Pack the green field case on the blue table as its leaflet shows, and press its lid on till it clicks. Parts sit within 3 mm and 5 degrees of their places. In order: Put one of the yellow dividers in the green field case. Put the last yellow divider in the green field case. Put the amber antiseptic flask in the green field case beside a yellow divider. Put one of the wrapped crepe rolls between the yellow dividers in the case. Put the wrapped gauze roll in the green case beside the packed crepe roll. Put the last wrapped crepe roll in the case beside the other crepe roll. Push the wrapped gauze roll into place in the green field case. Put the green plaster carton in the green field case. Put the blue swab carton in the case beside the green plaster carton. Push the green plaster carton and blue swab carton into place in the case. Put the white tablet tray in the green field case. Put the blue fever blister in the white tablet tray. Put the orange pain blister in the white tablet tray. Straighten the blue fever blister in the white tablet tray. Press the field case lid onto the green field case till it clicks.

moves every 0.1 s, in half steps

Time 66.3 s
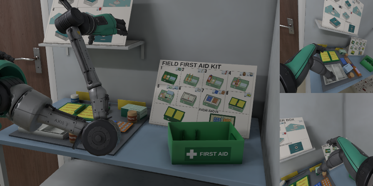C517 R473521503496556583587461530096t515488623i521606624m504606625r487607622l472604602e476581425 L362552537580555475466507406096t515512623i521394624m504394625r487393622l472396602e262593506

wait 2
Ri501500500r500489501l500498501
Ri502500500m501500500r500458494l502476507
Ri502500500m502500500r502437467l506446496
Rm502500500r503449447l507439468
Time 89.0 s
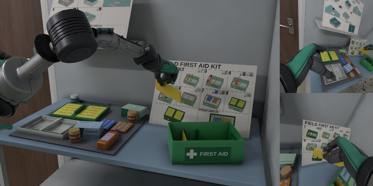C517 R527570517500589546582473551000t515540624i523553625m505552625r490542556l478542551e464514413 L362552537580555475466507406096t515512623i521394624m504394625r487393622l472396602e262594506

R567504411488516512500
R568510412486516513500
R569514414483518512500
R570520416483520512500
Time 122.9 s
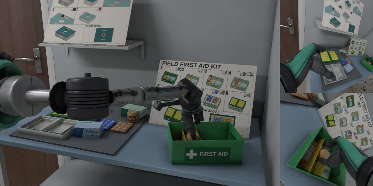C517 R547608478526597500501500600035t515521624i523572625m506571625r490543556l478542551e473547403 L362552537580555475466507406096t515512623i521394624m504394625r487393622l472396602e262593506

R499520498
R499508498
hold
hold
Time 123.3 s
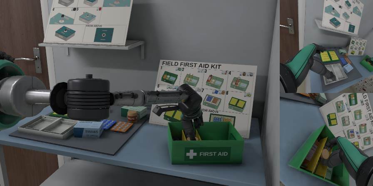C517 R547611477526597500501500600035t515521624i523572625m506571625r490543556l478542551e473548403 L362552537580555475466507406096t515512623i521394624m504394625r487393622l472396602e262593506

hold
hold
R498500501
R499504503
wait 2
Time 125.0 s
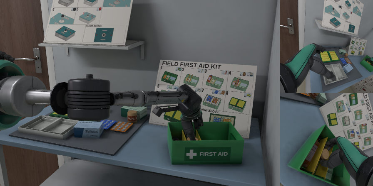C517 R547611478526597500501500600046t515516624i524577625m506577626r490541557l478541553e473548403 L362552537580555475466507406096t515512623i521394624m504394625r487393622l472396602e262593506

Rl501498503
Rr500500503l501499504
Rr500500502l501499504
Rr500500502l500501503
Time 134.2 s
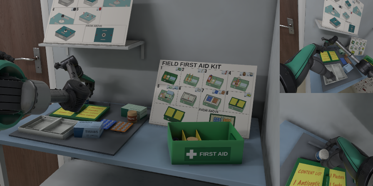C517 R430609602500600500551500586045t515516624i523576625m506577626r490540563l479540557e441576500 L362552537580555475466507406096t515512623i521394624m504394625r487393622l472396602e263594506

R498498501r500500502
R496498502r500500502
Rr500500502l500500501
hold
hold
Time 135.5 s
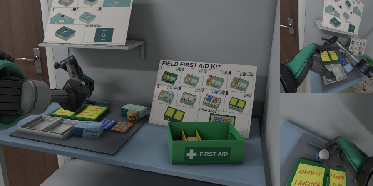C517 R430609603500600500551500586036t515520624i524571626m506571625r490540565l479539559e441576500 L362552537580555475466507406096t515512623i521394624m504394625r487393622l472396602e263594506

Rt501506499i500499499m500497499
Rr500500497
Ri500498499r500500497l500500498
Rt500506499l500500498
Rm500497499r500501498l500501498
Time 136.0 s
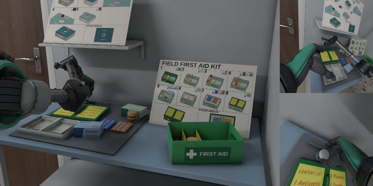C517 R430609603500600500551500586036t516520624i524571625m506571625r490540561l479539555e441576500 L362552537580555475466507406096t515512623i521394624m504394625r487393622l472396602e263594506

R501486497i499497500m500496499l500501498
R505460496504502498500r499501498e513482499
R522446486512506497500t500507499l500501498
R549454467524512494500r500501498
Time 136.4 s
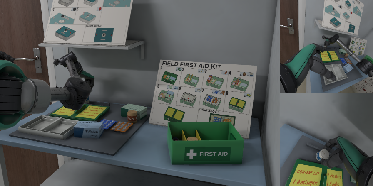C517 R431603602501600504552496585035t516520624i523571625m506571625r490541559l479541553e444574499 L361552537580555475466507406096t515512623i521394624m504394625r487393622l472396602e263593506

R574470449529518491500m500496499
R587474439531520491500t500508499m500495499r500501499
R589474434530522493500i500496499r500501499l500500499
R588476428529520496500t499509499
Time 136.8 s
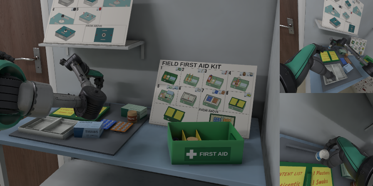C517 R448597591509597524562476574035t515521624i523571625m506570625r490542557l478541552e460579484 L362552537580555475466507406096t515512623i521394624m504394625r487393622l472396602e263594506

R587478426525520497500e570498407
R588478423523520498500
R586478424520520500500
R586480422519520503500
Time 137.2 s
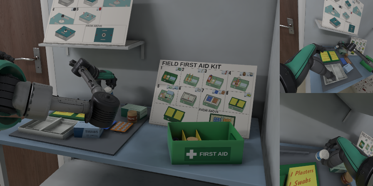C517 R466592576515591539571463560034t514521624i524570625m506570625r490543557l478541551e473578465 L362552537580555475466507406096t515512623i521394624m504394625r487393622l472396602e262594506

R583480421515520504500
R581482417511518506500
R581482417510518507500
R579484418508518507500t502509499i500497500r499501499l500501500
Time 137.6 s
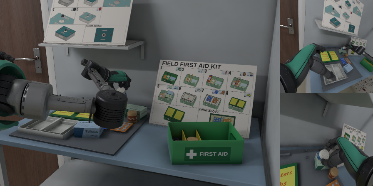C517 R483589560517587545580460546034t514521624i524570625m506570625r490543557l478541551e481568445 L362552537580555475466507406096t515512623i521394624m504394625r487393622l472396602e263594506

R579484416504518509500
R579484416502516510500
R579484416500516509500e491404421
R576486415496518511500
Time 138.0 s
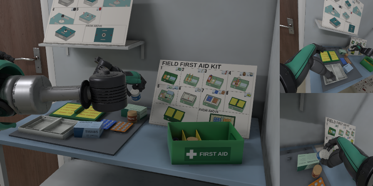C517 R499586543517587546587464535034t516521625i524571626m506570625r489543556l478542551e481549427 L362552537580555475466507406096t515512623i521394624m504394625r487393622l472396602e263593506

R578486415492518512500
R578490415491518513500
R579490416489518514500
R579490416486518513500
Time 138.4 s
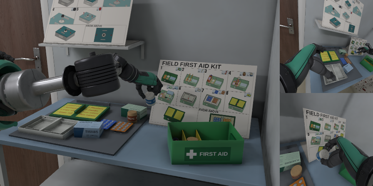C517 R514584526515591539593474525034t516521625i524571626m506570625r489543556l478542551e476536415 L362552537580555475466507406096t515512623i521394624m504394625r487393622l472396602e262593506

R579492416483518512500
R579494416482518513500
R579496418480518513500
R579498418475518513500t500508498
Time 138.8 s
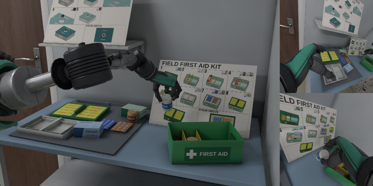C517 R530583508510596526598486515034t516521625i524571626m506570625r489543556l478542551e473530411 L362552537580555475466507406096t515512623i521394624m504394625r487393622l472396602e262593506

R578502421473518514500
R578504425471520513500
R567512439473518512500
R547524457477516508500
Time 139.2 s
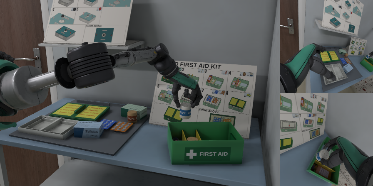C517 R545584492502600507600498504035t515521624i524571626m506570625r489543556l478542551e474531414 L362552537580555475466507406096t515512623i521394624m504394625r487393622l472396602e262593506

R525526478485510505500
R511514491492506501500
hold
hold
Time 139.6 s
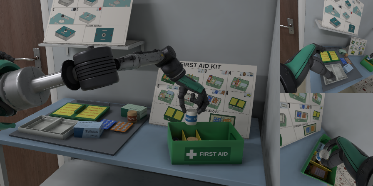C517 R549588489499600500600501499035t515521624i524571626m506570625r489543556l478542551e476534417 L362552537580555475466507406096t515512623i521394624m504394625r487393622l472396602e262593506

hold
R501516497
R503534497499500498500
R501548497
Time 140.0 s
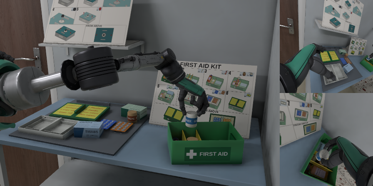C517 R549591488500600500600500499035t515521624i524571626m506570625r489543556l478542551e476534417 L362552537580555475466507406096t515512623i521394624m504394625r487393622l472396602e262593506

R499552498
R499552498
R500548500
R500542500
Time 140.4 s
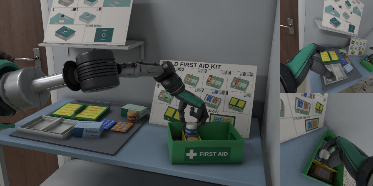C517 R549602488500600499600500499035t515521624i524571626m506570625r489543556l478542551e477536418 L362552537580555475466507406096t515512623i521394624m504394625r487393622l472396602e262593506

R500532500
R499518498
hold
hold
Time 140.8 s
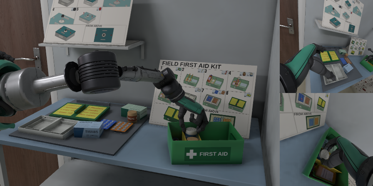C517 R549606488500600499600500499035t515521624i524571626m506570625r489543556l478542551e477537419 L362552537580555475466507406096t515512623i521394624m504394625r487393622l472396602e262593506

R500498500
hold
R499502503503498501500
hold
R498502501
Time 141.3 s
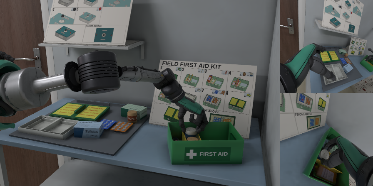C517 R549606489500600501600500500035t515521624i524571626m506570625r489543556l478542551e477537419 L362552537580555475466507406096t515512623i521394624m504394625r487393622l472396602e262593506

hold
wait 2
Rt500504499i499498499m500497499
Rt499500500i500499500m500499500
Rt500499500i500501500m500501500
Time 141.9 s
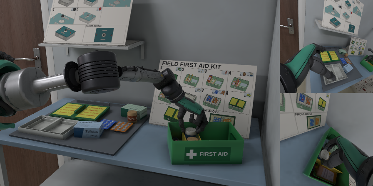C517 R549606489500600501600500500036t515519624i524571625m506570625r489543556l478542551e477537419 L362552537580555475466507406096t515512623i521394624m504394625r487393622l472396602e262593506

Rt500499500i500502500m500502500
Rt500499500i500503500m500503500
Rt500498500i500503500m500503500
Rt500496500i500505500m500505500r500498503l501498502
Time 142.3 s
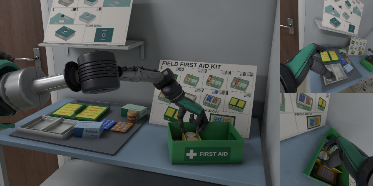C517 R549606489500600501600500500041t515518624i524574625m506574625r489543556l478542551e477537419 L362552537580555475466507406096t515512623i521394624m504394625r487393622l472396602e262593506

Rt500498500r500499503l500499503
Rt500499500r500498506l501498505
Rl500499503
Rl500500502
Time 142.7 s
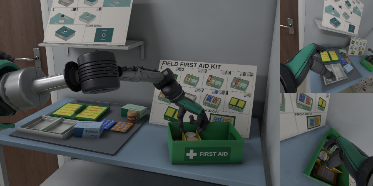C517 R549606489500600500600500500047t515516624i524578625m506577625r490541562l478540556e477537419 L362552537580555475466507406096t515512623i521394624m504394625r487393622l472396602e262593506

Rr500500502l500500502
Rr500500502
hold
Rr500500502l501500501
R500482500t500496500i500505500m500505500l501500501
R500454500
